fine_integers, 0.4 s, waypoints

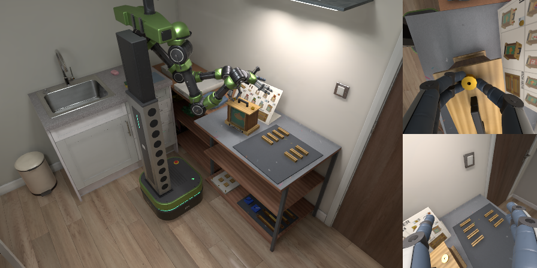R 473 -559 450, 71 -50 -50, -57 -82 0, 126, tips 0 -75 146, 12 74 147, -12 74 147. L 493 -262 209, -1 1 -100, 98 -22 -2, 16, tips 0 17 145, 12 -16 146, -12 -15 146. Base. Camera -762 -1573 1331, 45 63 -63, 79 -61 -4
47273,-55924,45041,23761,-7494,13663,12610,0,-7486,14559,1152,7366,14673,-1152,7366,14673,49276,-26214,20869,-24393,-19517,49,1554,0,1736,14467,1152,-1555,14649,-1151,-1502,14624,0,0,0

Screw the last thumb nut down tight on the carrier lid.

47230,-55866,45077,23757,-7501,13671,12610,0,-7483,14560,1151,7361,14675,-1152,7361,14675,49281,-26233,20976,-28235,-13712,-49,72,0,-25,13663,1151,-143,14024,-1151,-187,14097,2,16,5
